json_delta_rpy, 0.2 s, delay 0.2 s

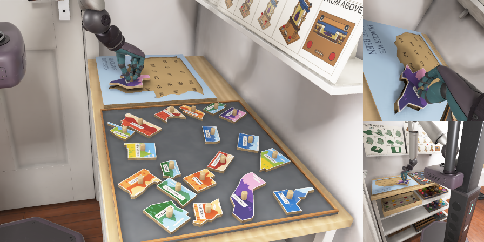R 466 176 52, 5 -2 -100, 93 37 4, 3, tips 15 38 124, 24 56 126, 6 57 125, -10 43 56, -22 42 51. Base. Camera 165 -879 511, 37 79 -49, 92 -39 6

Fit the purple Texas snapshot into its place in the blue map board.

{"arm": {"grip": 0.00}}
